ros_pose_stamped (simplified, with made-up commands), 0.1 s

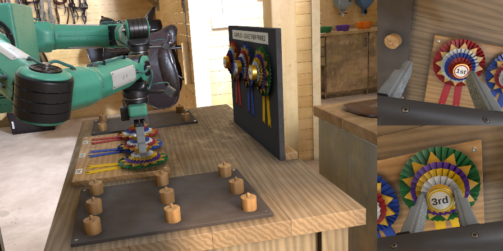R 442 -268 943, 0 -1 -100, -2 -100 1, 39. L 481 78 1035, 0 0 -100, -1 -100 0, 80. Base. Camera 401 -1429 1281, 14 96 -24, 98 -17 -8
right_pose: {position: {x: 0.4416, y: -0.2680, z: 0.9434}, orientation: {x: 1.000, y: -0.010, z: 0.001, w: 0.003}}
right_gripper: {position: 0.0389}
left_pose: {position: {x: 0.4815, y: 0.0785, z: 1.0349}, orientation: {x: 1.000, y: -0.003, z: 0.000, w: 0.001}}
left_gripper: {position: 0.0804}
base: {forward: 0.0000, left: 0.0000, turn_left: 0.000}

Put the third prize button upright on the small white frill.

right_pose: {position: {x: 0.4427, y: -0.2680, z: 0.9395}, orientation: {x: 1.000, y: -0.010, z: 0.001, w: 0.003}}
right_gripper: {position: 0.0292}
left_pose: {position: {x: 0.4817, y: 0.0786, z: 1.0348}, orientation: {x: 1.000, y: -0.003, z: 0.000, w: 0.001}}
base: {forward: 0.0000, left: -0.0001, turn_left: 0.000}
